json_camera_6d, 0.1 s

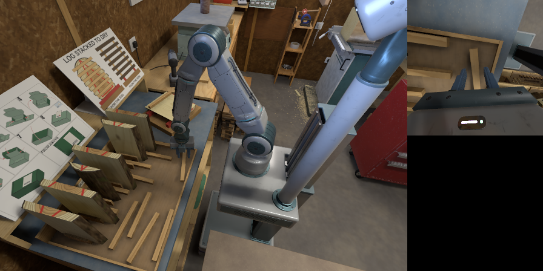R -101 101 1001, -1 69 73, 100 0 1, 40. Base. Camera 844, 2 -68 -73
{"arm": {"position": [-0.101, 0.101, 1.001], "rotation": [-0.001, -0.728, 0.686, 1.000, 0.005, 0.006], "gripper": 0.040}, "base": [0.000, 0.000, 0.000]}

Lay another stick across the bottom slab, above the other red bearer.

{"arm": {"position": [-0.101, 0.108, 1.007], "rotation": [-0.001, -0.729, 0.685, 1.000, 0.004, 0.007], "gripper": 0.040}, "base": [0.000, 0.000, 0.000]}
